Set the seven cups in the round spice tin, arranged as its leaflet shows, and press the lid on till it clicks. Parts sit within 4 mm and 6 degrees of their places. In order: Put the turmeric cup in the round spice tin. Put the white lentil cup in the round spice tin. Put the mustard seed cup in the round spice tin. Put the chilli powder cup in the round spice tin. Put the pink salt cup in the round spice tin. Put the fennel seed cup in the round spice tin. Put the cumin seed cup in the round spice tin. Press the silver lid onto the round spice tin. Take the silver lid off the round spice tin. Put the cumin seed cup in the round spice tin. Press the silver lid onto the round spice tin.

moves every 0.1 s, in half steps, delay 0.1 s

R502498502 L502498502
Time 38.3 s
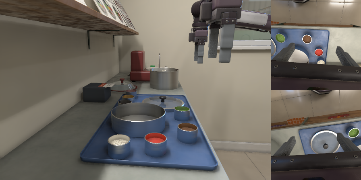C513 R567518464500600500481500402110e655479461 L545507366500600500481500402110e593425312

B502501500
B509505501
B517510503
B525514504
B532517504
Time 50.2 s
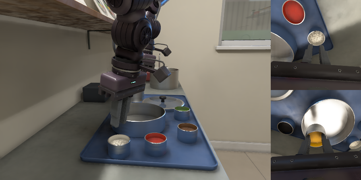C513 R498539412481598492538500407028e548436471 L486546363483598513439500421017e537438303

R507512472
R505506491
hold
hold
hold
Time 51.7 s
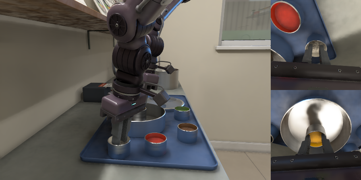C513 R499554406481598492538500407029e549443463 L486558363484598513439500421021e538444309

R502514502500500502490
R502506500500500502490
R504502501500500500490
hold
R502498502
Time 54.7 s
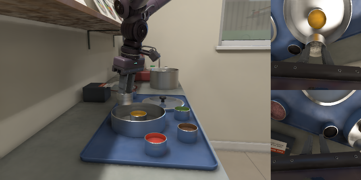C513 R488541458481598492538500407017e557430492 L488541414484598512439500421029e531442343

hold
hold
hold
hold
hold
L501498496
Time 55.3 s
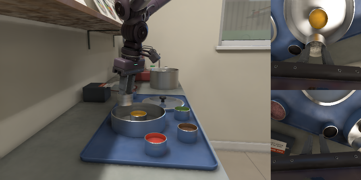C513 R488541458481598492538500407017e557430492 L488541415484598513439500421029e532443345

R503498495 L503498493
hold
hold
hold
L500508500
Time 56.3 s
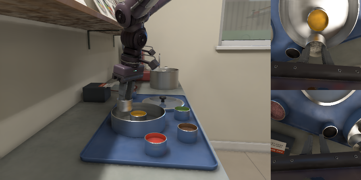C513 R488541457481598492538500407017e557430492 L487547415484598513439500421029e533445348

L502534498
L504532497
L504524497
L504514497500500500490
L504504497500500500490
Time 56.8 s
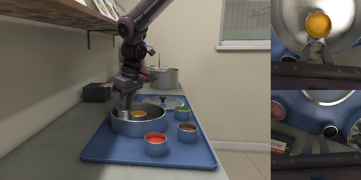C513 R489541457481598492538500407017e557430492 L487556415484598513439500421029e537448354

L503500495500500502490
L503498495500500502515
L503498495500500500510
hold
L502496498500500500495
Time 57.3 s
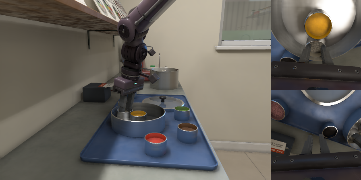C513 R489541457481598492538500407017e557430492 L487557415484598512438500421029e538449355

hold
L504496497
hold
hold
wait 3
L505496495
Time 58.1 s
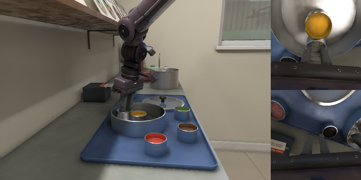C513 R489541457481598492538500407017e557430492 L487557415484598512438500421022e538449355

hold
hold
hold
R500498490 L504482497e491488497
R498500478 L505464493502500500495e482482479
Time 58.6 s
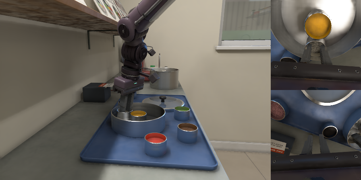C513 R488541457481598492538500407017e557430492 L488557415484598512439500421022e538449355

R497502458 L513448471e473480440
R496506444 L523442447
R496512440e478512457 L535454421500500500500
R495514450 L544472405
R498512468 L548486400
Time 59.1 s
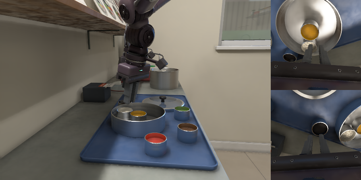C513 R487543445481598492538500407017e553432485 L493544402483598513439500421017e532444334

R502510486 L548492400
R503506495 L548498400
R502502502 L548500402e530482414
L543504409e530480426
R502498500 L537508422e530484440
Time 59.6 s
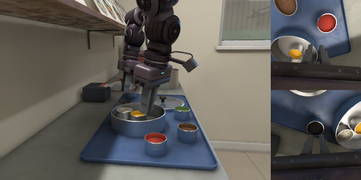C513 R486545442481598492538500407017e552434481 L505543375484598513438500421017e538440304

L529512444
L515510469
L508506488
hold
hold
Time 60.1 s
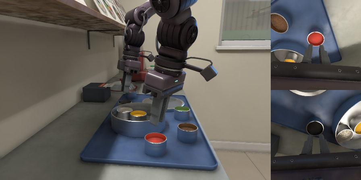C513 R486545442481598492538500407017e552434480 L509545364484598513439500421017e544438294

hold
L502498500
hold
R502498502 L500500502
R503498504
hold
L502498502
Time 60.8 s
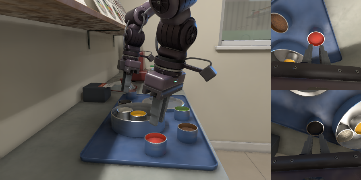C513 R486545442481598492538500407017e552434480 L509546364484598513438500421017e543438294

hold
hold
R502516502
R502536502
R504546499
R504544499500500502500
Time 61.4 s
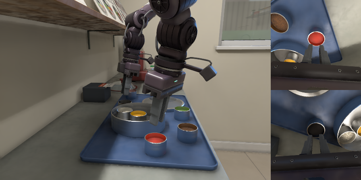C513 R486549442481598492538500407017e552436478 L509545365484598513439500421017e543438294

R504534499
R502522502500500500515
R502510500
R502502502
hold
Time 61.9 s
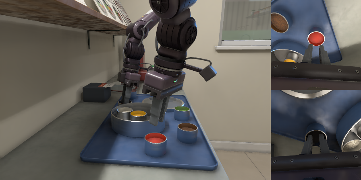C513 R486558442481598492538500407017e552442473 L509545364484598513438500421017e543438294

R504498501
hold
hold
hold
hold
R502484502
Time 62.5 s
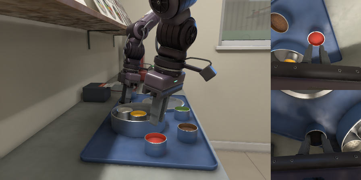C513 R486558442481598492538500407028e552442473 L509545364484598513439500421017e543438294

R502468500
R502442500
R505422491e494456534
R502424463e486460511
R503442433e480478481
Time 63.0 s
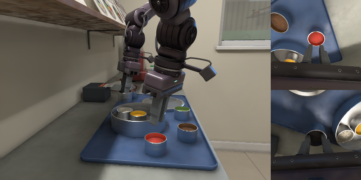C513 R486545441480598492538500407028e552435480 L509545365484598513438500421017e543438294

R502462408500500500500e478494457
R501478400e477504439
R503490398e477510425
R503498402e482514420
R503506412e488516421
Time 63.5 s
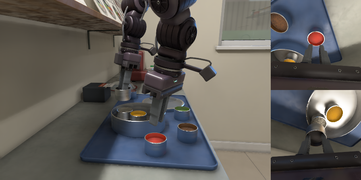C513 R486538415481598492538500407028e546433469 L509545364484598513439500421017e543438294

R504512428e493516426
R504514453
R502512477
R503508493
hold
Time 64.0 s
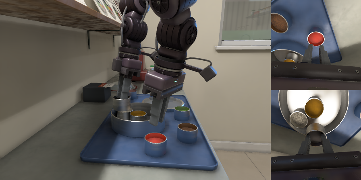C513 R485541400481598492538500407028e545437454 L509546364484598513438500421017e543438294

hold
hold
R502506500 L500518500
R500516500 L500536502
R502522500 L502544502
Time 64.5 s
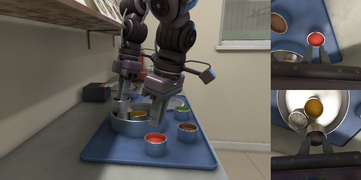C513 R485544400481598492538500407028e545438452 L509550364484598513439500421017e543440296

R502524502 L502542502
R505530503 L504534501
R504534501 L502522502500500502515
R502534502 L502512500
R502532502
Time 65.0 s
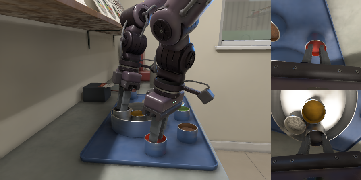C513 R485552400481598492538500407028e547442447 L509558364484598513439500421017e544444299

R505524503
R504514501500500500490
R504506501500500500490
R503500504500500502490
R503496504500500502505
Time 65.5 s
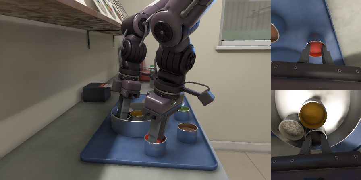C513 R485557400481598492538500407018e549446440 L509558364483598513439500421029e544444299

R505496503
hold
R505496503498500500494 L502498502
hold
hold
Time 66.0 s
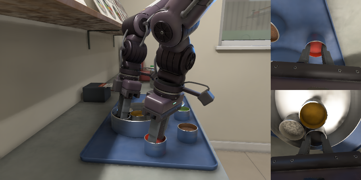C513 R485557400480598492538500407027e549446441 L509558364483598513439500421029e544444299

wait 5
R505496503 L503498504
hold
hold
hold
R504482501 L502484502e492490501
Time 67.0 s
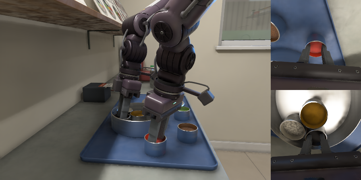C513 R485557400480598492538500407021e549445442 L509558365483598513439500421029e544444299

R505464507500500500496 L502466502
R505452532 L501440506
R508448559e483466580 L500422514
R511458585e491466589 L494426546
R511474602 L491446579
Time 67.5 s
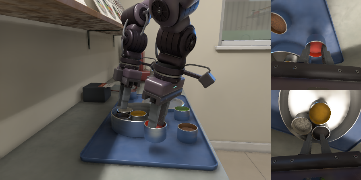C513 R485548406480598492538500407021e546440456 L509546366483598513439500421029e543439296

R509486608 L489466599
R509490610 L485480602e460512588
R511492608 L487488602e464512596
R508492606 L487492602e473514600
R510494606 L487498602e482514605
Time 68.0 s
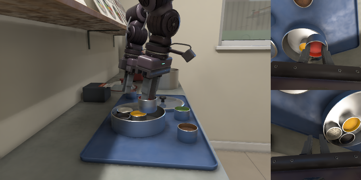C513 R488543435480598492538500407017e551434480 L505538391484598513438500421029e534441314

R511496608 L487502600e490512605
R511498608 L489508591e497510600
R509500608 L493512576
R508500606 L494512550
R508502602 L498510525
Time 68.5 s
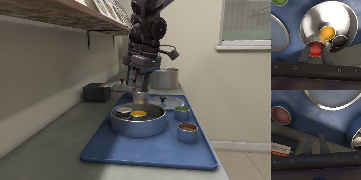C513 R490543468480598492538500407017e561429497 L502540419484598513438500421029e533445343

R508504592e508496513 L499506506
R507504578
R506504556
R506508534
R503504516
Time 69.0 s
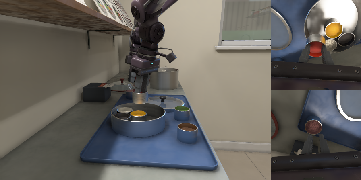C513 R492545490480598492538500407017e564429500 L501542421483598513439500421029e533445344

hold
hold
hold
hold
hold
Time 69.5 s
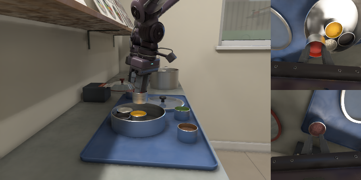C513 R492545491480598492538500407017e564429500 L501542421483598513439500421029e533445344

R501498494 L503498495
L503498493
hold
hold
hold
R503516493 L502508500
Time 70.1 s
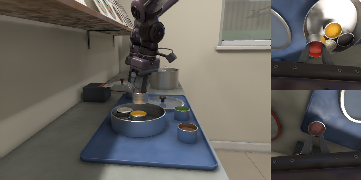C513 R492546491480598492538500407017e564429500 L501542420483598513439500421029e533445344

R505534491 L502518498
R505544493 L502522498
R502542498 L501524496
R501532496 L504530497500500500500
R502520498502500500515 L504534497
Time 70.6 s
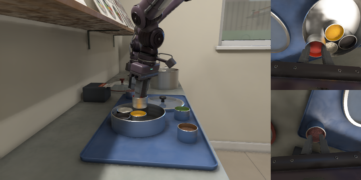C513 R492556490481598492538500407017e562437493 L501548420484598513439500421029e535448346

R504510497 L502534498
L504532497
R504498497 L502524498
L502514498500500500497
L504506497
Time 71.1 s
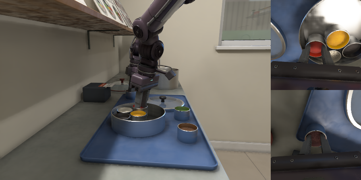C513 R492558490481598492538500407028e561438492 L501557420484598513439500421029e538451350

hold
L502498498500500502509
hold
L502498498500500500496
hold
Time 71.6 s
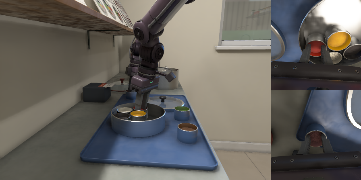C513 R492558490481598492538500407028e561438492 L501557420483598513439499421026e538451351

hold
hold
hold
hold
R502482498 L504482497
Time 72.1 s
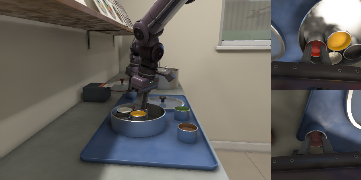C513 R492558490481598492538500407028e561438492 L501557420483598512439500421022e538451351

R502464498 L505466493500500500495e485484486
R503438495 L512450478e479478459
R509422480 L525440457e478480433
R515428449e509456529 L539448434e487484411
R526450416e502472514 L548464417e497490403
